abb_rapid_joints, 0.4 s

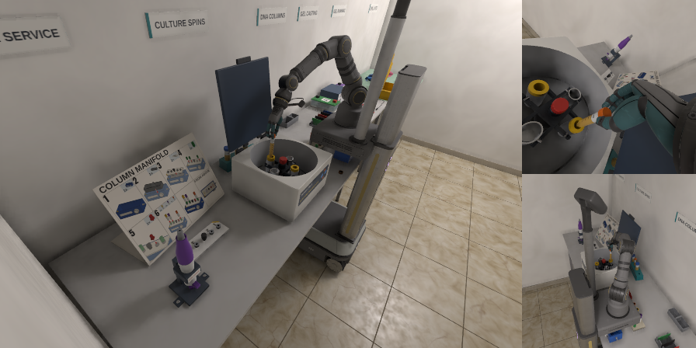R joints -47 28 27 92 7 28 -32, 204 510 1018, 0 1 -100, -6 100 1, 16, tips 13 25 105, 17 53 105, 3 53 105. Torso joints 579. Base. Camera -283 1313 1517, 44 -66 -60, -81 -59 5
MoveAbsJ [-46.9,27.8,26.6,92.5,7.4,28.1,-32.0], vmax, fine, tool0;
g_MoveTo 15.6;
Set_thumb [12.7,25.2,104.5];
Set_index [17.4,53.4,105.1];
Set_middle [2.9,53.4,105.3];
Set_torso [578.8];
Set_base [0.0,0.0,0.0];

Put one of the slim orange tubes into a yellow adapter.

MoveAbsJ [-46.8,31.9,26.6,95.1,6.8,21.8,-33.5], vmax, fine, tool0;
g_MoveTo 0.3;
Set_thumb [13.3,34.6,102.2];
Set_index [17.1,48.8,103.9];
Set_middle [3.3,48.8,104.3];
Set_base [-0.1,0.0,0.0];
